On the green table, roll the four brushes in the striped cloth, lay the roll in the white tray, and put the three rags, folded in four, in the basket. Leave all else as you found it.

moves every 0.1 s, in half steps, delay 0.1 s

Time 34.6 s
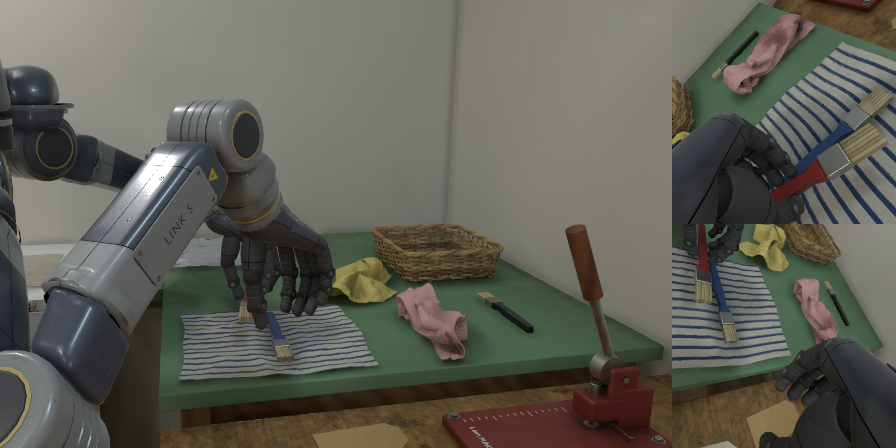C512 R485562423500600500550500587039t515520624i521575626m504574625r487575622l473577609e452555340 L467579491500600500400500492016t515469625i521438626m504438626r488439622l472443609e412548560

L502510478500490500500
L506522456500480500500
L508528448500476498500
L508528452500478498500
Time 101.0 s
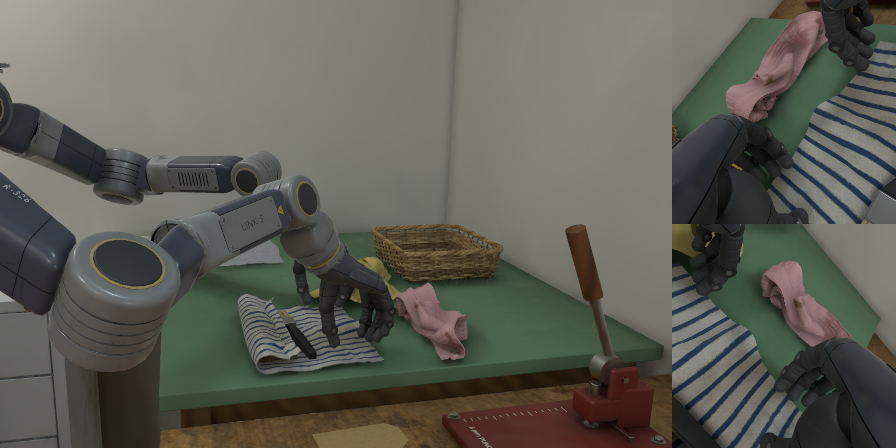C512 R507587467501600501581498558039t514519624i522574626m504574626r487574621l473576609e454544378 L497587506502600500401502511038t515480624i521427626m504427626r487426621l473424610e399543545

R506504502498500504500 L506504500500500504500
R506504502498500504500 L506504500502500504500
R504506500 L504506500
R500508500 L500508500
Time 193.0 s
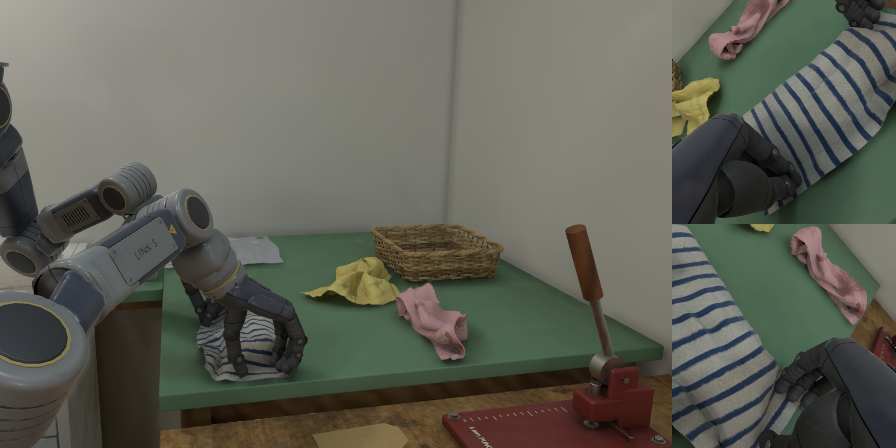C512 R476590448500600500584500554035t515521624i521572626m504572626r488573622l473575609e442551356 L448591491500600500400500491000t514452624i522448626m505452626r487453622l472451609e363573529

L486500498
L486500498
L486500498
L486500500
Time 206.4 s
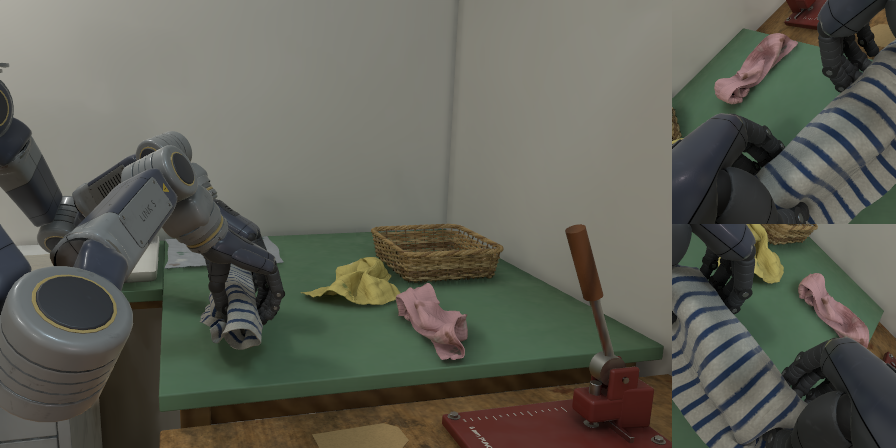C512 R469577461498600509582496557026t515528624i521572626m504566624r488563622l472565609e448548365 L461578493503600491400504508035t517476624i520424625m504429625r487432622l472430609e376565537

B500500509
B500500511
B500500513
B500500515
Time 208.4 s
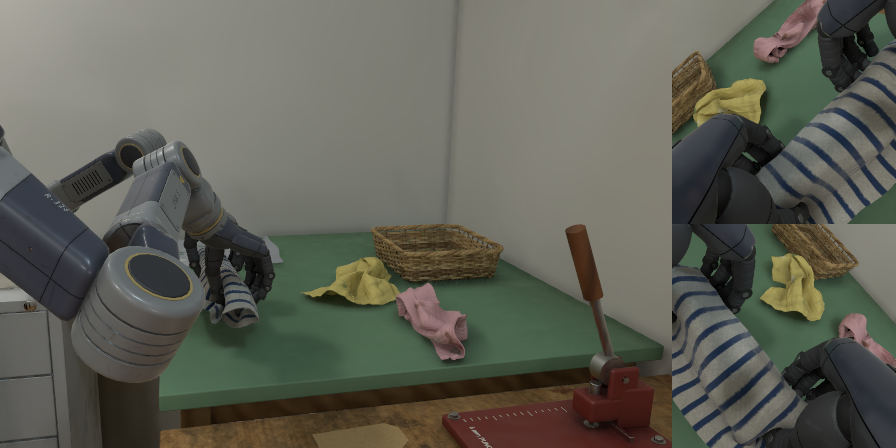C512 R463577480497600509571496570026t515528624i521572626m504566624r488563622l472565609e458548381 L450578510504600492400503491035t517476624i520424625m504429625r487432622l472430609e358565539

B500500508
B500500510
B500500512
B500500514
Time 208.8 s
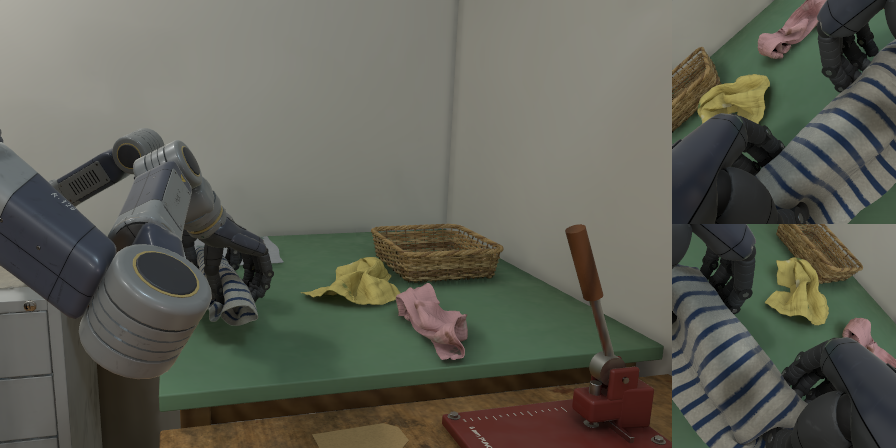C512 R462577482497600509570496572026t515528624i521572626m504566624r488563622l472565609e459548383 L448578512504600492401503489035t517476624i520424625m504429625r487432622l472430609e356565539

B500500515
B500500516
B500500517
B500500517
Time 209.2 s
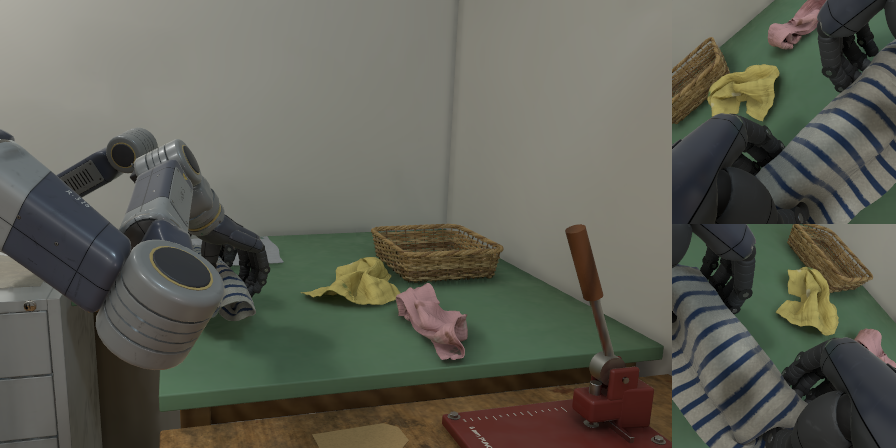C512 R459577487496600508567496575026t515528624i521572626m504566624r488563622l472565609e462548388 L444578516505600492401503485035t517476624i520424625m504429625r487432622l472430609e351565539

B500500516
B500500516
B500500515
B500500514
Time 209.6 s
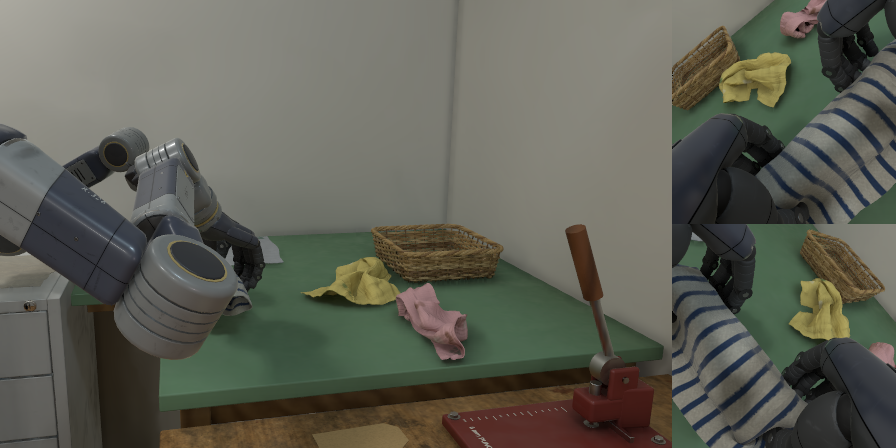C512 R456577493496600508562496578026t515528624i521572626m504566624r488563622l472565609e464548395 L440578521505600493402503479035t517476624i520424625m504429625r487432622l472430609e345565538

B500500512
B500500510
B500500507
B500500505
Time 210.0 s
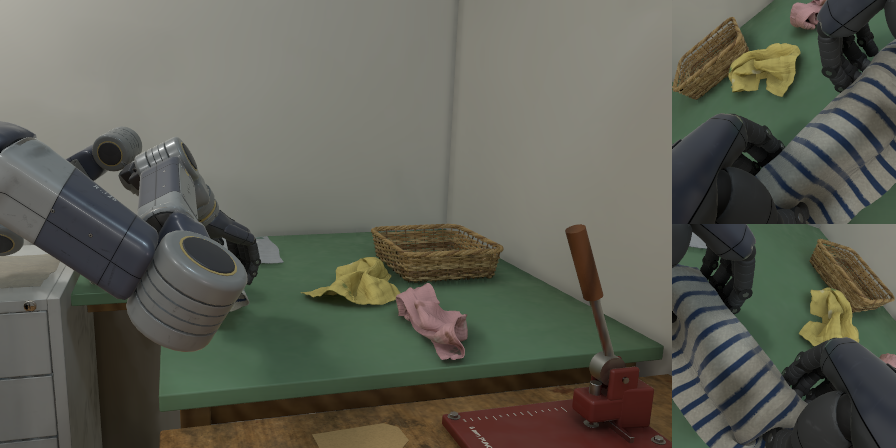C512 R454577496496600508560496580026t515528624i521572626m504566624r488563622l472565609e465548398 L437578524505600493403503476035t517476624i520424625m504429625r487432622l472430609e342565538

hold
B500500502
B500500504
B500500508
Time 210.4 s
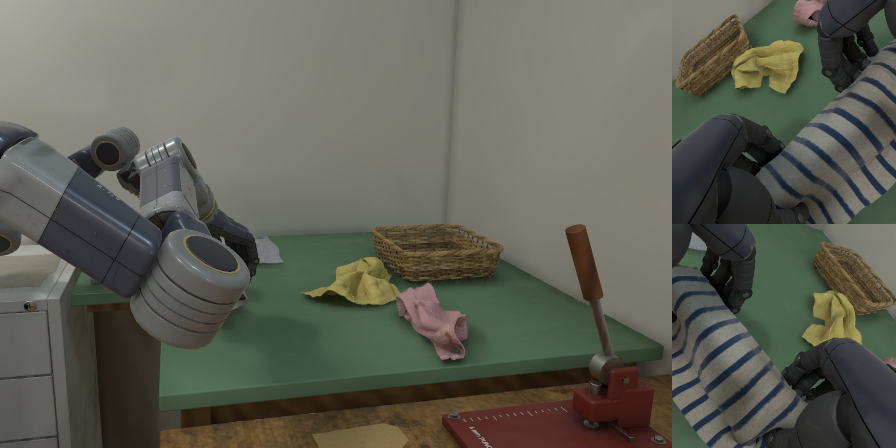C512 R454577497496600508559496581026t515528624i521572626m504566624r488563622l472565609e466548399 L436578525505600493403503475035t517476624i520424625m504429625r487432622l472430609e341565538

B500500512
B500500514
B500500515
B500500514
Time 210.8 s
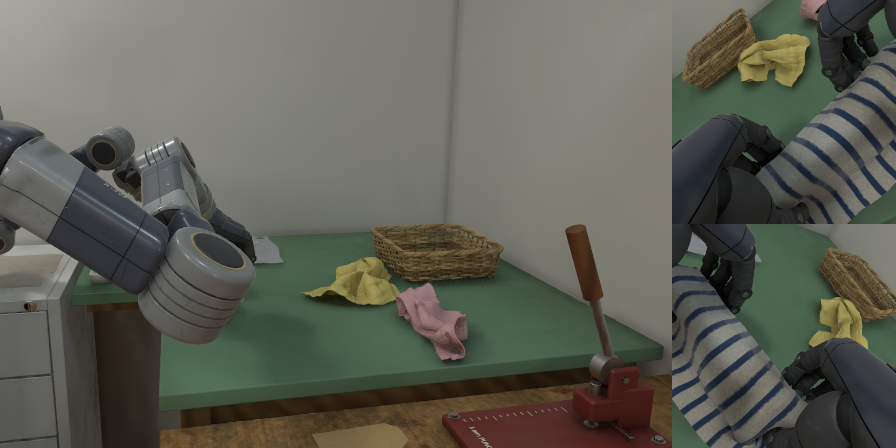C512 R452577500495600508556496583026t515528624i521572626m504566624r488563622l472565609e467548402 L433578527506600493404503472035t517476624i520424625m504429625r487432622l472430609e337565537

B500500512
B500500508
hold
R500498498
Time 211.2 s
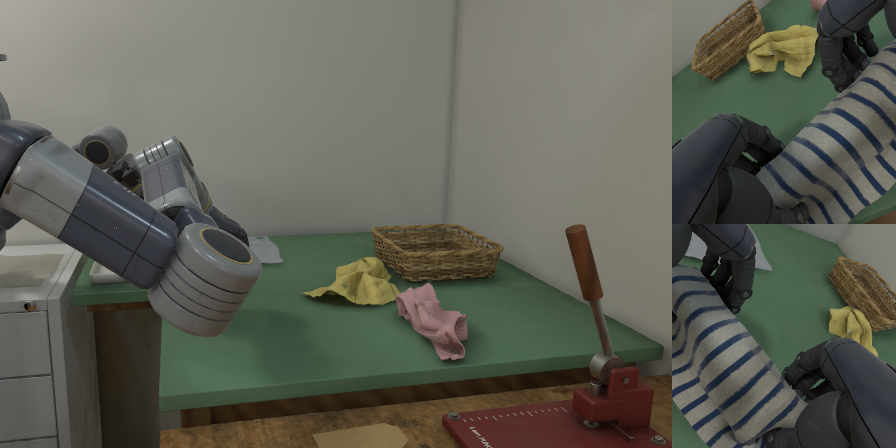C512 R449577503495600508553496585026t515528624i521572626m504566624r488563622l472565609e468548407 L429578530506600493405503468035t517476624i520424625m504429625r487432622l472430609e334565537

hold
hold
hold
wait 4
R490496512500502500500 L492494514500504500500
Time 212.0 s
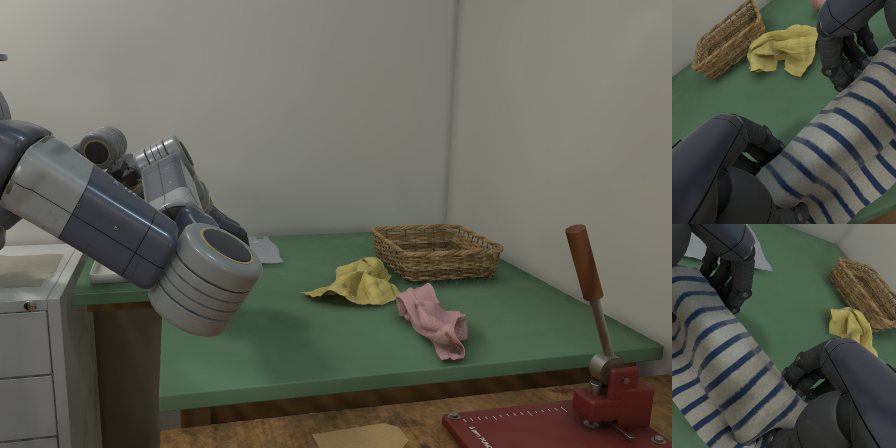C512 R449577503495600508553496585026t515528624i521572626m504566624r488563622l472565609e468548406 L429578530506600493405503468035t517476624i520424625m504429625r487432622l472430609e334565537

R480492528500504500500 L486492532500506500500
R474490542500506500500 L482490548500508500500
R470490550500508500500 L478488556500510500500
R466486558500510500500e494484580 L476486562500512498500
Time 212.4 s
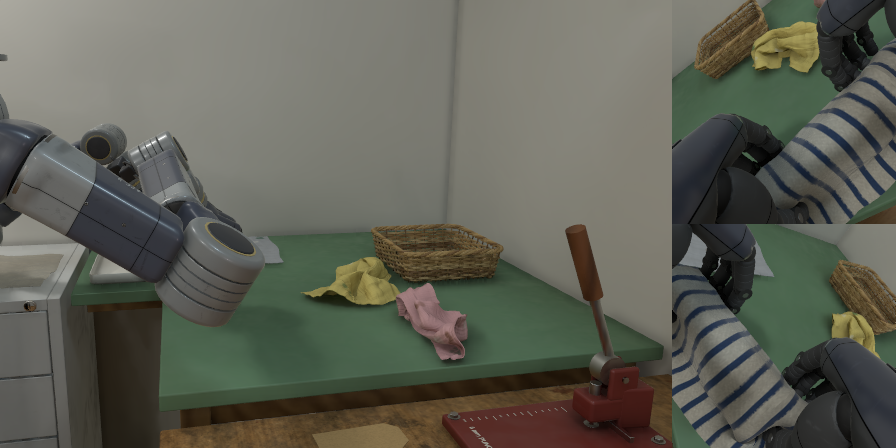C512 R445576510495600508556496582026t515528624i521572626m504566624r488563622l472565609e467547418 L426576538505600493404503473035t517476624i521424625m504429625r487432622l472430609e330563538

R462486562500512500500e490478586 L474486568500512498500
R458484566502512500500e480478590 L472484574500512500500
R456484570502512500500e472478590 L470484578500514500500
R456482574502512500500 L468482580500514500500
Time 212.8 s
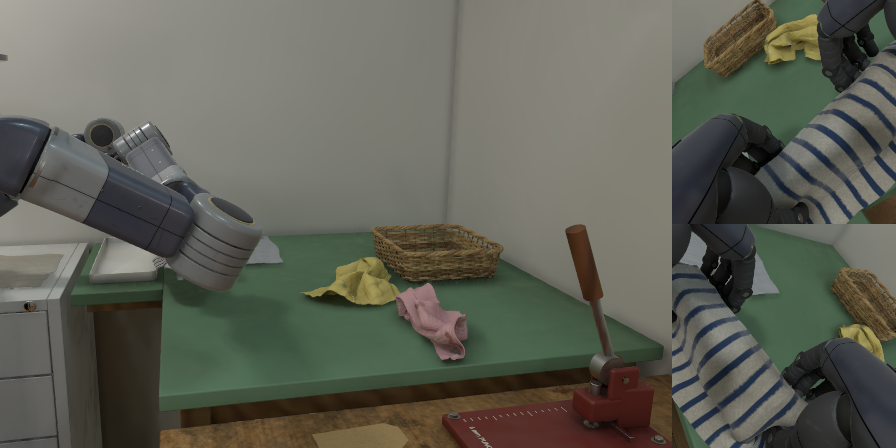C512 R437573524496600508564496577026t515528624i521572626m504566624r488563622l472565609e463542438 L421573554505600493402503481035t517476624i521424625m504429625r487432622l472430609e324559542

R456482576502514500500 L468482582500514500500
R454490576500514500500 L470488582500516500500e492468524
R454496576500512498500 L470496582500516500500e494468522
R456498576502512498500 L470498580502514500500e500472520
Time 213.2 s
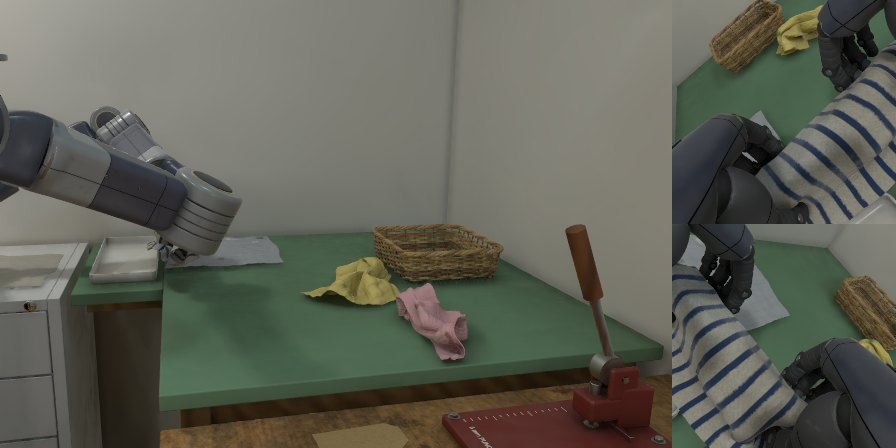C512 R428571539496600508571497571026t515528624i521572626m504566624r488563622l472565609e454539452 L414571570504600492401503490035t517476624i521424625m504429625r487432622l472430609e323554545

R458498572502512500500 L470498576502514500500e506472522
R460498568502512500500 L472496572500514500500e510470522
R462496564502512500500 L476496568500512500500e516468522
R466498558502510500500 L478498560502512500500e518470520
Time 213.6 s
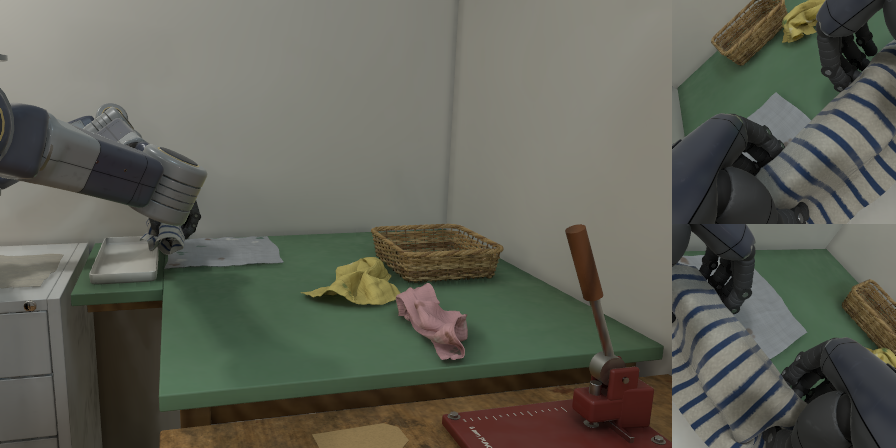C512 R418571556498600509577496564026t515528624i521572626m504566624r488563622l472565609e440533467 L408571587503600491400503500035t517476624i520424625m504429625r487432622l472430609e323547550

R470498552502508500500 L478498554502510500500e518470520
R474498542502508500500 L482498544500508500500e518472518
R480498532502506500500 L486498534500508500500
R490498516 L494496518
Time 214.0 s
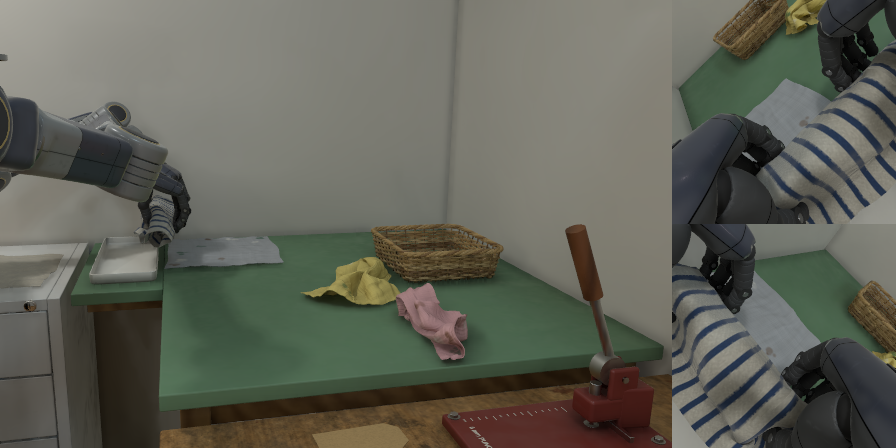C512 R411571568498600509581496558026t515528624i521572626m504566624r488563622l472565609e424527475 L403571600503600491400504507035t517476624i520424625m504429625r487432622l472430609e326541554

R498496504 L498496502
hold
R500498496
R500500496500500500500
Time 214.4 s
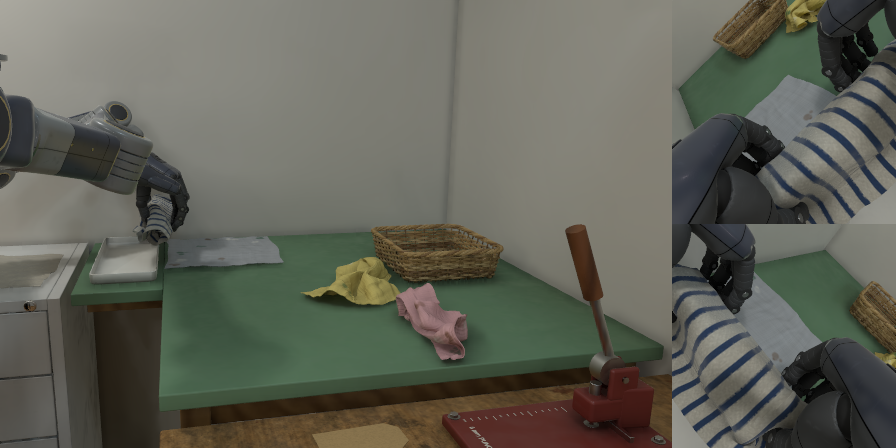C512 R410571570498600510582496557026t515528624i521572626m504566624r488563622l472565609e420525477 L402571603503600491400504508035t517476624i520424625m504429625r487432622l472430609e328540555

hold
hold
hold
hold
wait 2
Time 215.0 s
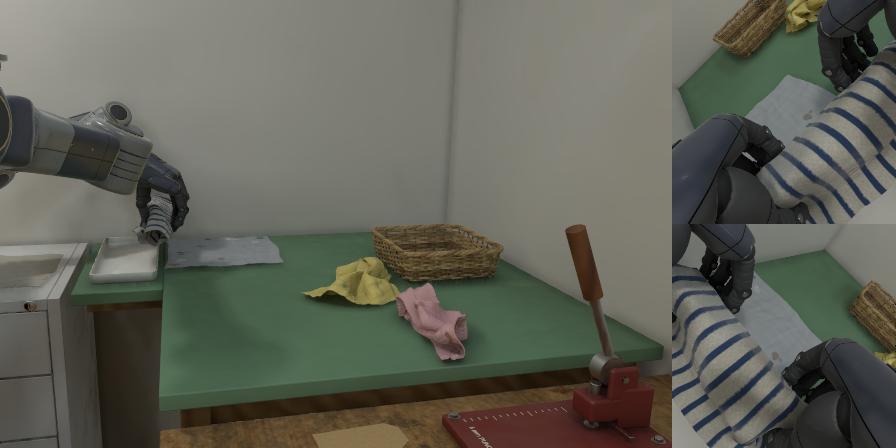C512 R410571570498600509582496557026t515528624i521572626m504566624r488563622l472565609e420525477 L402571603503600491400503508034t517476624i520424625m504429625r487432622l472430609e328540555

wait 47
R522508504502500492500 L522508504502502492500
R542520512504500484500 L542520512504502484500
R546532514506500478500 L546530514506502478500
R538536512506500476500 L538534512506500476500
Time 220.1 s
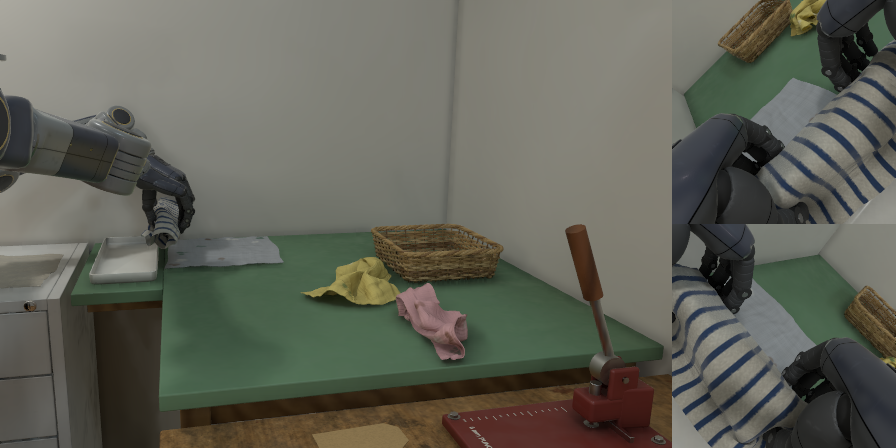C512 R414573572504599511582490556026t515528624i521572626m504566624r488563622l472565609e419526477 L407573604508599493401509509034t517476624i520424625m504429625r487432622l472430609e331541555

R522530506504500484500 L522530506504500484500
R508520500 L508522500
R502516496 L502516496
R500516494 L500516496
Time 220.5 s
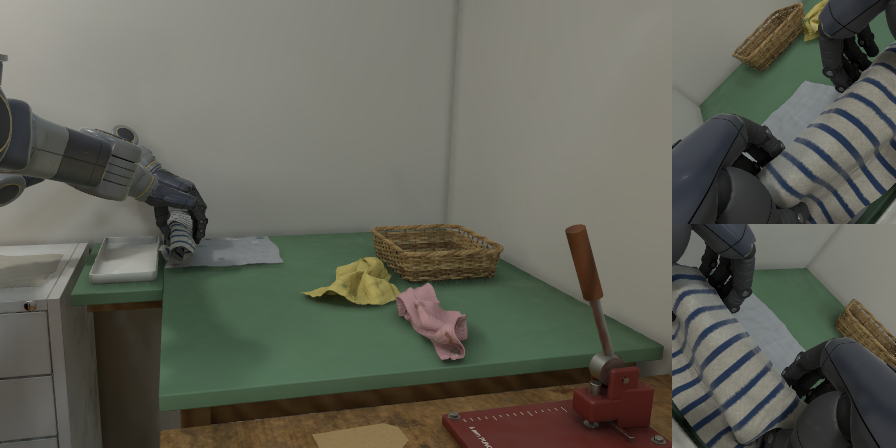C512 R420580575516598513580480556026t515528624i521572626m504566624r488563622l472565609e416528477 L412580607519598496402520509034t517476624i520424625m504429625r487432622l472430609e333546553

R488510492 L488510494
R474504490m500497499 L474504490
R468500490 L466500488
R468498488 L466498488e476506494
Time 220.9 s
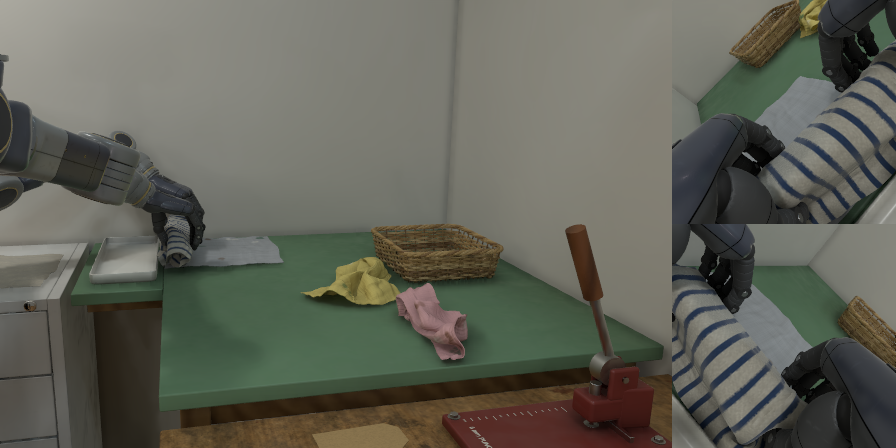C512 R418583574515598513581480556026t515528624i521572626m504566624r488563622l472565609e415530477 L410583606519598496402520509034t517476624i520424625m504429625r487432622l472430609e332548551

R468500488 L470500488e476502494
R470500490 L472500490
R472500490 L470498490
R470498490 L470498490
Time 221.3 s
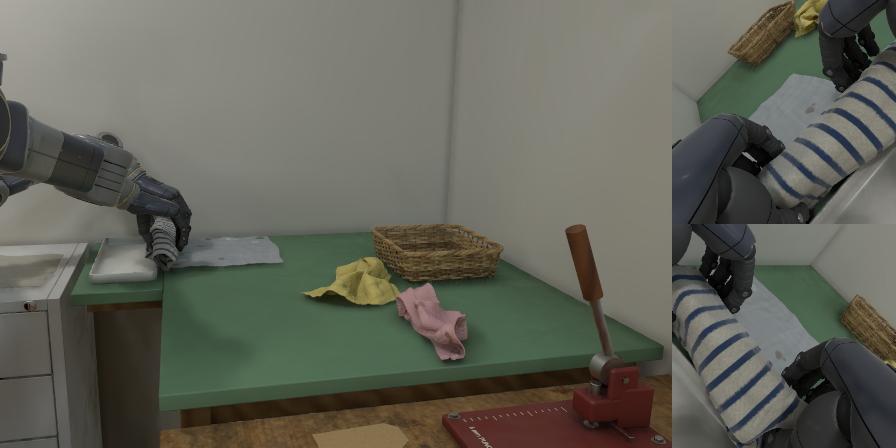C512 R411583572516598514581480556026t515528624i521572626m504566624r488563622l472565609e413530477 L403583604519598496402520509034t517476624i520424625m504429625r487432622l472430609e326550549

R470498490 L472498490
R472498490 L470498488
R472498490 L472498488
R472498490e488492502 L472498490
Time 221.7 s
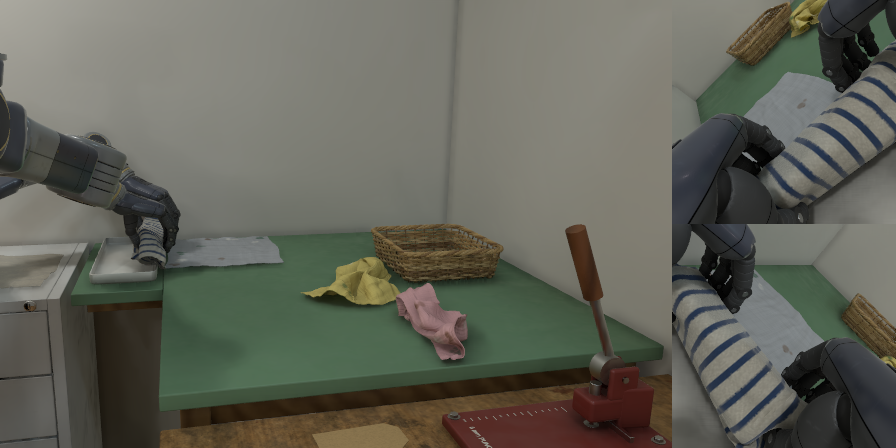C512 R405583570516598513581480556026t515528624i521572626m504566624r488563622l472565609e410531477 L397583603520598496402520509034t517476624i520424625m504429625r487432622l472430609e322552547

R472498490 L472498490
R472498490 L470498490
R472498490 L470498490
R472498490 L472498488
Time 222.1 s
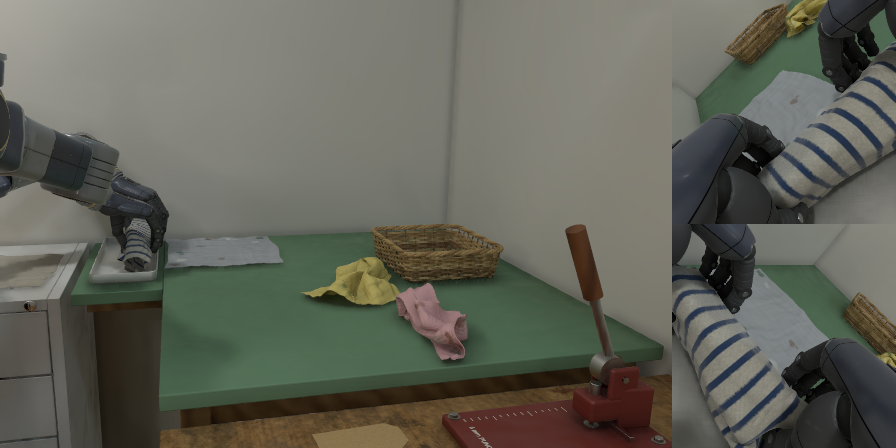C512 R399583569515598514581480556026t515528624i521572626m504566624r488563622l472565609e408530477 L391583601520598496402520509034t517476624i520424625m504429625r487432622l472430609e318554544

R480502492500498502500 L480502490500502502500
R488506494500498504500 L486506494498502504500
R490508494500500506500 L490508494498502504500
R490508494498500504500 L490508494500502504500
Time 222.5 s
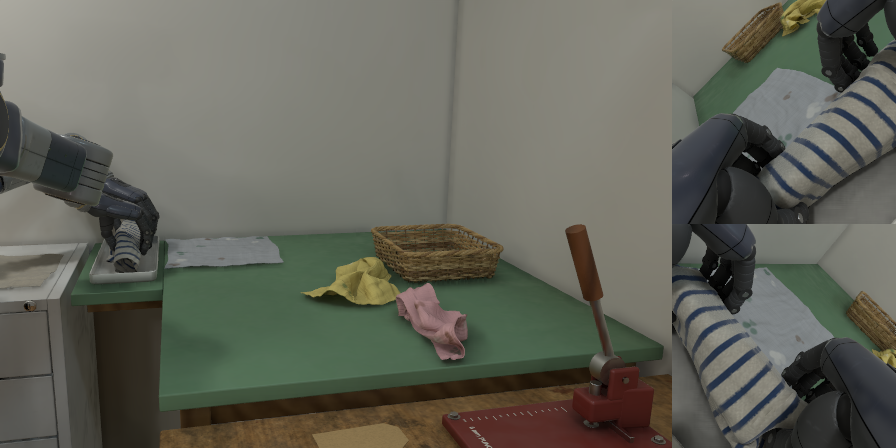C512 R394584567514598513581481556026t515528624i521572626m504566624r488563622l472565609e406531477 L386584600518598495402519509034t517476624i520424625m504429625r487432622l472430609e316555543

hold
R498500496
L500496496500500500500
hold
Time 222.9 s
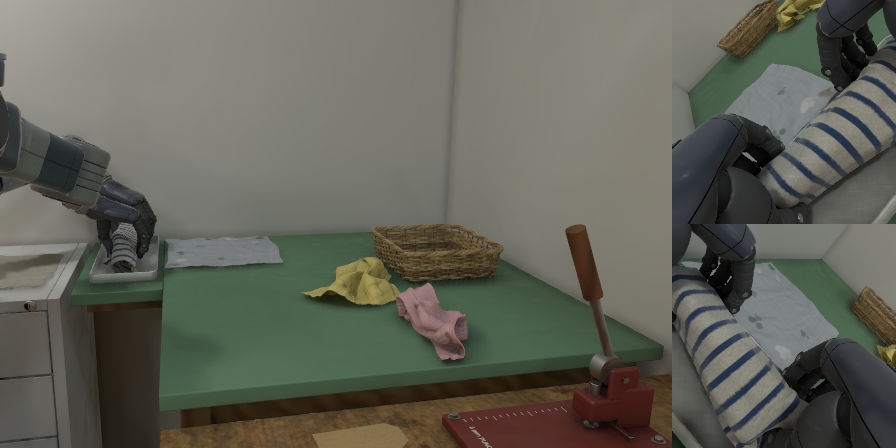C512 R393585567512598512581483556026t515528624i521572626m504566624r488563622l472565609e405531477 L385586599516599495402517509034t517476624i520424625m504429625r487432622l472430609e315555542

hold
hold
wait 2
L500496494
hold
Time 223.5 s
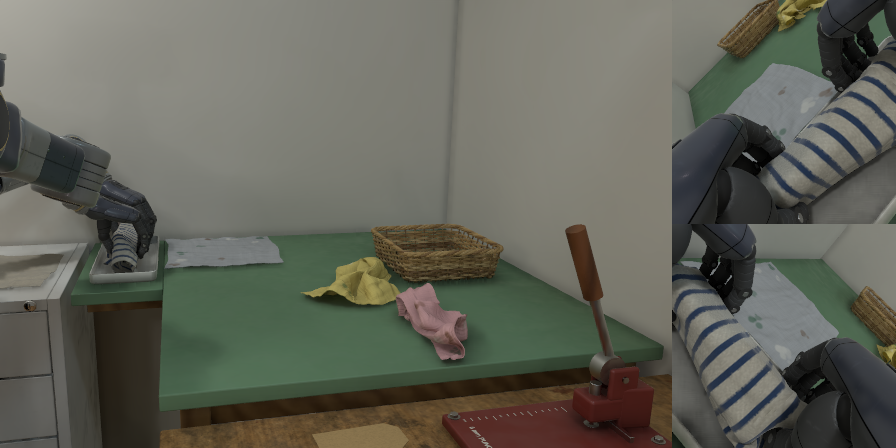C512 R393586567512598512581483556026t515528624i521572626m504566624r488563622l472565609e405531477 L385585599516599495402517509034t517476624i520424625m504429625r487432622l472430609e315555542

hold
hold
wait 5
R496502498500500504500 L496502496498502504500
R494506496500500506500 L494504494498502506500
